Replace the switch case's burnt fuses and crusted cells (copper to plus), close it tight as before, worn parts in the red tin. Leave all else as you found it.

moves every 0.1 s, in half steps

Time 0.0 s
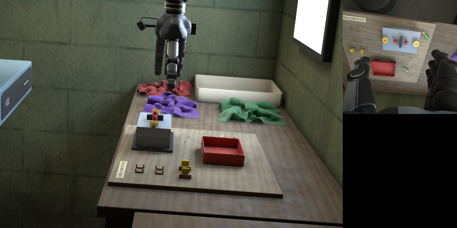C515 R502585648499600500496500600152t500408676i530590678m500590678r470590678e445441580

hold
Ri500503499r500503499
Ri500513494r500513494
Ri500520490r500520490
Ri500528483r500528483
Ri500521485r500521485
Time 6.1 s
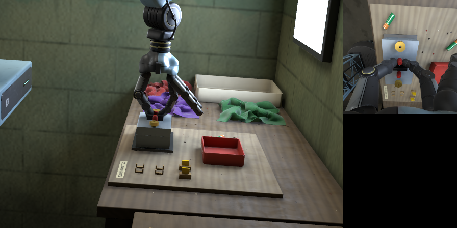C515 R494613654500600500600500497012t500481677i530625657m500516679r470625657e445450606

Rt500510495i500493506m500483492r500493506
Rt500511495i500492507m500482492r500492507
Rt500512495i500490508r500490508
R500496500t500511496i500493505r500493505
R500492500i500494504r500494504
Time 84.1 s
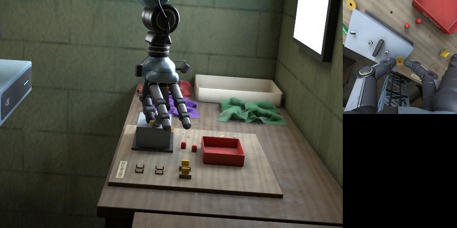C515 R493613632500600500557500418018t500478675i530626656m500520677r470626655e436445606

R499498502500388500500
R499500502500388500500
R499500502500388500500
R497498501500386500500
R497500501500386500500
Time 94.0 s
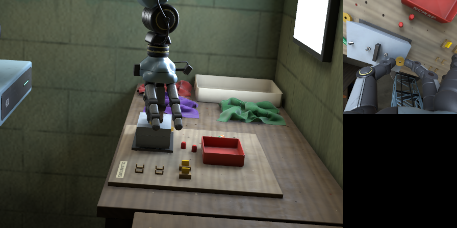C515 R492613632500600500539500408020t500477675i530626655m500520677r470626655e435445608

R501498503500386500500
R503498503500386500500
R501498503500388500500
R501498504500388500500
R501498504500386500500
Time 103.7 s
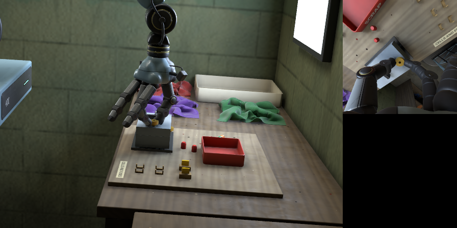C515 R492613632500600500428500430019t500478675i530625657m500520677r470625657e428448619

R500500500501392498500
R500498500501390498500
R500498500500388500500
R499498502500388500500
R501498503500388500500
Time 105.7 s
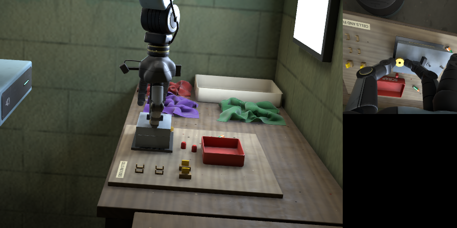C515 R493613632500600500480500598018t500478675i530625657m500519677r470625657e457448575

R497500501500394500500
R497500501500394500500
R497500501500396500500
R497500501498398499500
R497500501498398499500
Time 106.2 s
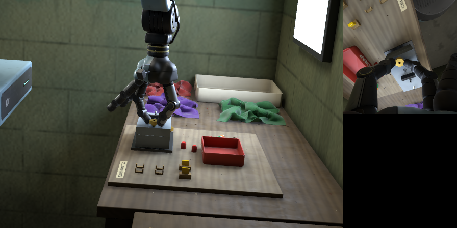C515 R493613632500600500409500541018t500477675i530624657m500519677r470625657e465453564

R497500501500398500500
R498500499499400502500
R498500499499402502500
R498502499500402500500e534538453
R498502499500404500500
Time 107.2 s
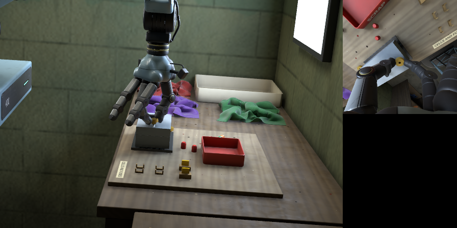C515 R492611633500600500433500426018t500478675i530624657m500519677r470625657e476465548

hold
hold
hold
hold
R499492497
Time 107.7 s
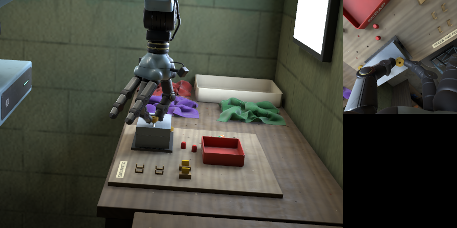C515 R492611633500600500433500426018t500478675i530624657m500519677r470625657e476464548

R501484498500504500500
R499478497500526500500
R499474497500554500500
R497472490500582500500
R497470480500598500500
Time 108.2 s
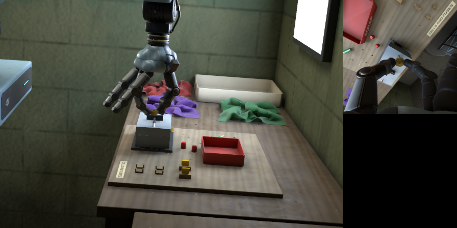C515 R492605631500600500407500462018t500478675i530624657m500519677r470625657e469457550

R496474469500608500500
R497480463500612500500
R496490458500612500500
R496496458502612501500
R495504460501612503500
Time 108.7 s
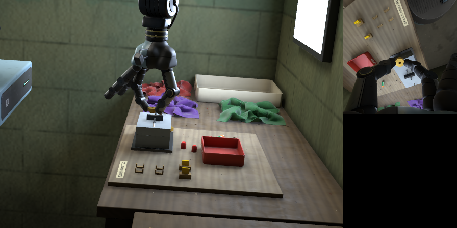C515 R491601621500600501419500558018t500478675i530624657m500519677r470625657e453444556

R495512462499610502500
R497522467500606500500
R497528473500604500500
R497532478500602500500
R499534485499600502500
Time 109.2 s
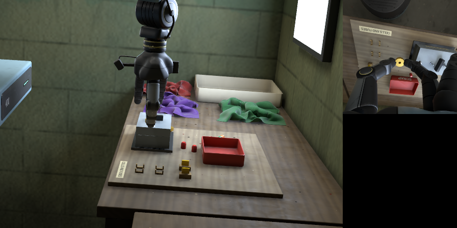C515 R490608614500600500501500600018t500478675i530624657m500519677r470625657e448441565

R500534489500600500500
R499536491500600500500
R498536493500602500500
R498538495500604500500
R499540496500608500500
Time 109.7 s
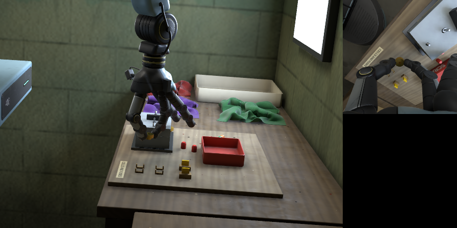C515 R490618612500600500581500559018t500478675i530624657m500519677r470625657e450444578

R499540497500606500500
R501538498500598500500
R500534500500576500500
R498532499500540500500
R500528500
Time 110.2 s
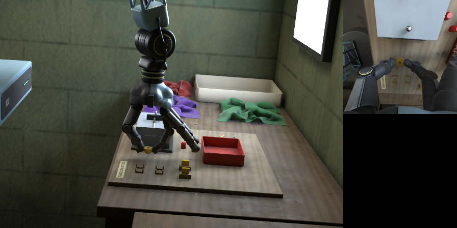C515 R490627611499600500600501498018t500478675i530624657m500519677r470625657e453449590

R498522499
R500516500
R500510500
R500506500
hold
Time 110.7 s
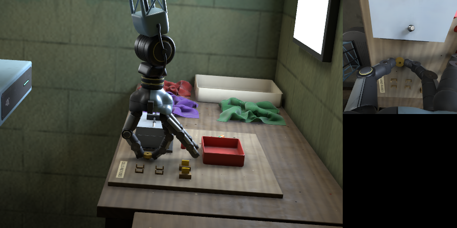C515 R490630611500600500600500499018t500478675i530624657m500519677r470625657e456452592

R498500499501502498500
hold
R500502500500500500500
Rt500508497i500502498m500488496r500501499
Rt500501500i500501500m500498500r500501500
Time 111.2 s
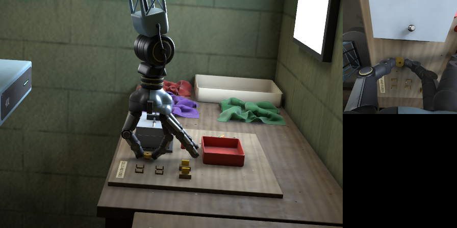C515 R490630611500600500600500498019t500478675i530625657m500520678r470625656e456452592

Rt500499500m500501500
Rr500499501
Rt500499500i500502498r500500499
Rt500498500m500501500
Rt500495500m500504500r500504496
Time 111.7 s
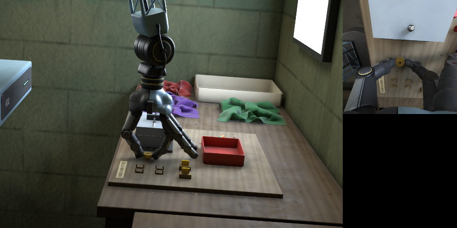C515 R490630611500600500600500498022t500476675i530621660m500522678r470622660e456452592

Rt500489501m500510500
Rt500484501m500515500
Rt500480501m500519500r500504497
Rt500481500i500504496m500516499
Rt500484500m500508500r500501499
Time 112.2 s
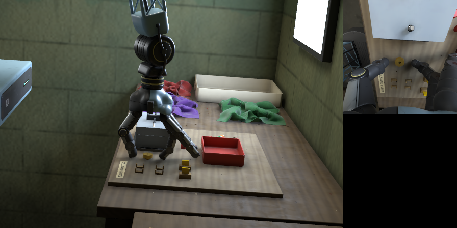C515 R490630611500600500600500498063t500457675i530622660m500542677r470625656e456452592

R498500499t500492500i500503497
R498496499t500502501m500497501r500499501
R500490500t500504501m500496501
R500482500t500505500m500495500
R500470500t500505500
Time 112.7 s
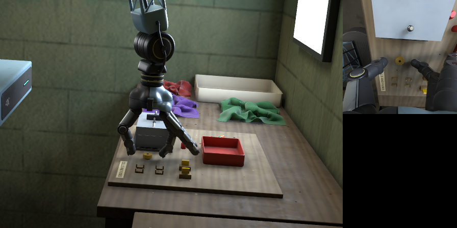C515 R490628611500600500600500498060t500456676i530621661m500539678r470625657e455450592

R499452502t500503499m500496499
R502430511t500509499i500501499m500487498r500495504e450460473
R502412530t500502500i500504496m500500501r500500499e436454477
R504412553i500503497m500503501r500501499e436462489
R505430580i500505496e453480513
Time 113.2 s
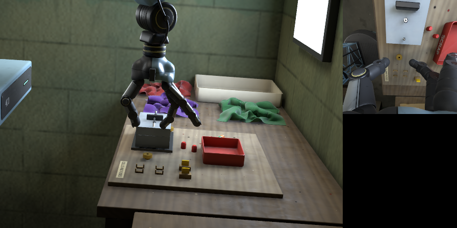C515 R490609619500600500600500498052t500461676i530619662m500536678r470624657e441441587

R507458603e478498532
R510482614
R509498610i500504496
R508504590500502500500
R505506563
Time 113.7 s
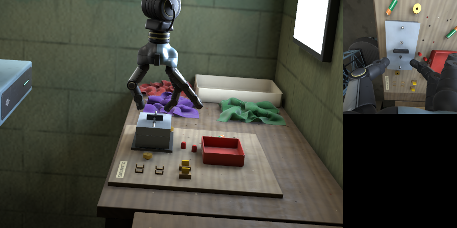C515 R493606645500600499600500497054t500460676i530622660m500537678r470625657e439443598

R502506535i500504496
R501506515i500503497
R501502504
R499500502
hold
Ri500503497
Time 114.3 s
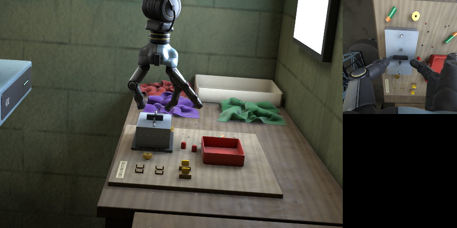C515 R493607649500600500600500497054t500460676i530620661m500537678r470625657e440445601

hold
hold
R503520499i500503497
R503540497
R503538497i500503497
R501520498i500506494
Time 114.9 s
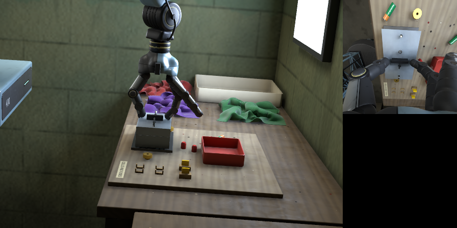C515 R493613648500600500600500497054t500460676i530618663m500537678r470625657e444448604

hold
hold
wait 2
Rt500501500m500498500
Rt500505500m500495500
Rt500508500m500491500
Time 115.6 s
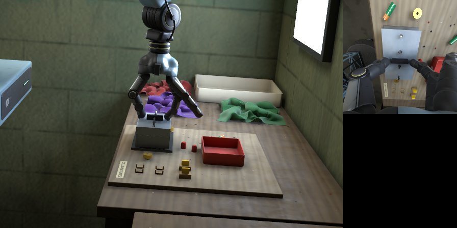C515 R493613648500600500600500497052t500461676i530619662m500536678r470625657e444448604

Rt500510500m500495500
Rt500505500m500500499
Rt500507498i500504496m500487496r500497502
Rt500515495i500501499m500472491r500493506
Rt500522492i500497502m500461485r500492506
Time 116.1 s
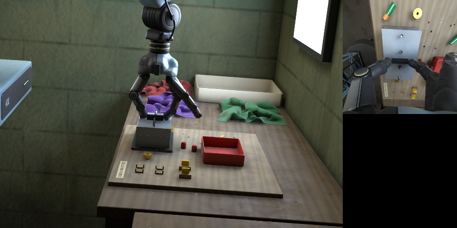C515 R493613648500600500600500497043t500466676i530618663m500532678r470622659e444448604

Rt500522492i500495504m500463486r500492506
R500496500t500524492i500495504m500463486r500492506
R500492500t500523492i500497502r500492505
R500486500i500498501r500492505
R500480500i500498501r500492505
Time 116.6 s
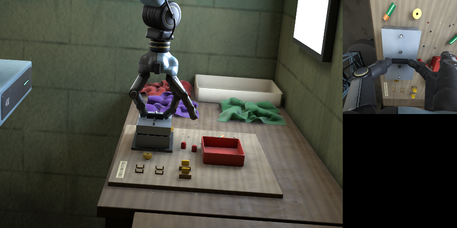C515 R493612648500600500600500497041t500467675i530609669m500531678r470609668e443448603

R501474498i500497502r500492504
R499470497i500495503r500492504
R498470499r500493504
R500470500
R500470500i500497501r500496503
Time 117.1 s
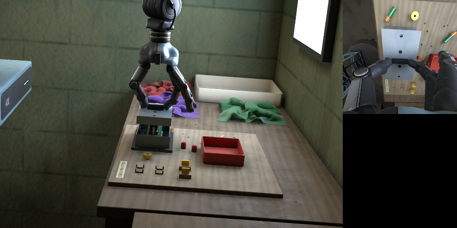C515 R493605648500600500600500497041t500467675i530604672m500531678r470599674e439444600

R500474500i500497501r500496502
R500484500i500497502
Ri500495502
hold
Ri500498501
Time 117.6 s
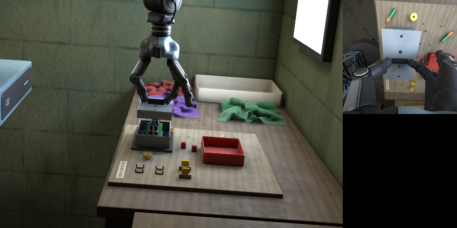C515 R493601648500600500600500497041t500467675i530596676m500531678r470594676e438443599

Ri500497501
hold
hold
R500500500
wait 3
R513496488500510500500
R527492472500520500500
R547492453502532501500
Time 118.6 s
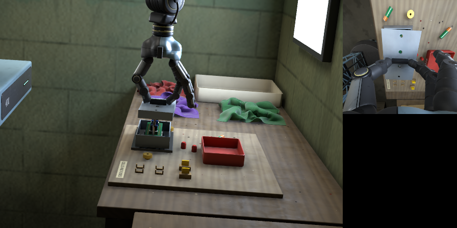C515 R496601646500600500600500490041t500467675i530594676m500531678r470594676e438443598

R561494437500540500500
R572496426500548500500
R575498421500552500500
R576498419500554500500
R579498418500554500500
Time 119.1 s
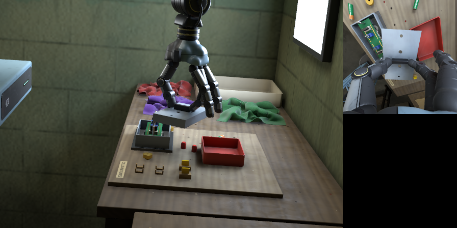C515 R514600627500600500587501450041t500467675i530594676m500531678r470594676e444444593

R578500420501552498500
R578502420499552497500
R578504420498554499500
R578510420500554500500
R578518420500554500500
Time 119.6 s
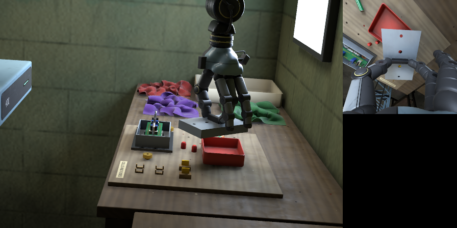C515 R534601607500600500553500415041t500467675i530594676m500531678r470594676e454449591

R573528422500554500500
R570544430499554497500
R561560437499552497500
R542572456501546498500
R524572475501540498500
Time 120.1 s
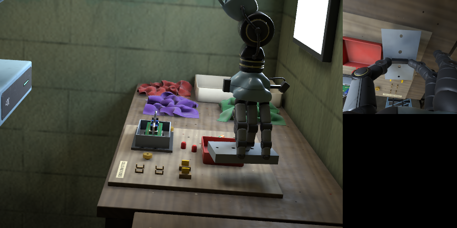C515 R550614589499600500509500400041t500467675i530594676m500531678r470595676e469462590

R509558493499524497500
R503540499
R500526500
R498518499
R497510501
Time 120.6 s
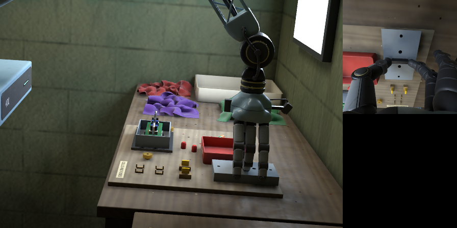C515 R552624588500600500498500400041t500467675i530594676m500531678r470594676e474468593

R500506500
R500504500
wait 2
R500504500502500501500t500512497m500481495
Rt500499500m500499500
Rm500500501
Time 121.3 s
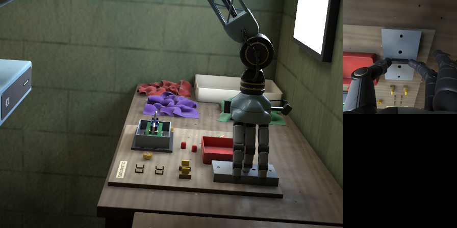C515 R551625588500600500498500400043t500466675i530594676m500532678r470595676e474468592

Rm500501500
Rt500499500
Rm500501500
Rt500496500m500504500
Rt500496500m500505500
Rt500496500
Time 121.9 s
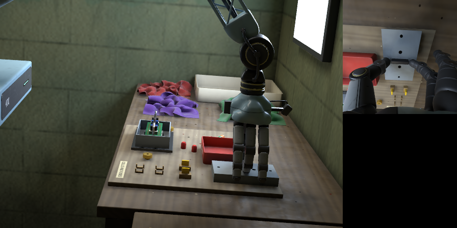C515 R552625588500600500498500400050t500462675i530594676m500535677r470594676e475468592

Rt500497500m500504501
R498500499m500504501
R498496499t500498500
R498490499t500501500
R500482500i500504498m500501500r500504498
R496466505500494500500t500501500i500516492m500499500r500515492
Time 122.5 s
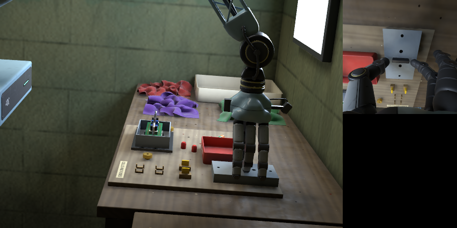C515 R551623588500600500498500400056t500460675i530595676m500539678r470595676e474467592

R491450512498482499500i500520489r500520489
R476438530498466499500i500519488r500519488
R454438556497456501500i500514489m500499500r500515490
R439448576497450501500i500511491r500510492
R430462587498448499500r500507494
